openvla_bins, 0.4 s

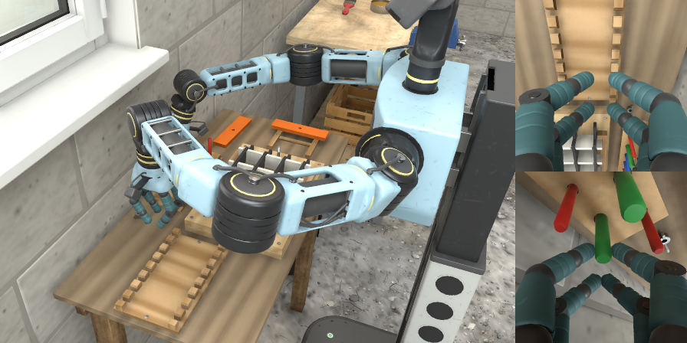R -244 -17 1325, -37 85 38, 50 53 -68, 14, tips 19 -13 132, 19 17 131, -19 7 131, -19 -7 131. L -200 87 1048, -4 80 59, -93 -25 27, 13, tips 19 15 131, 19 -15 131, -19 -15 131, -19 14 131. Base. Camera 836, 4 -81 -59

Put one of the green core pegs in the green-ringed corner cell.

128 124 126 128 128 128 0 128 141 122 128 108 119 128 111 117 128 145 117 128 128 128 128 128 128 29 128 128 128 128 128 128 128 128 128 128 128 128 128 128 128
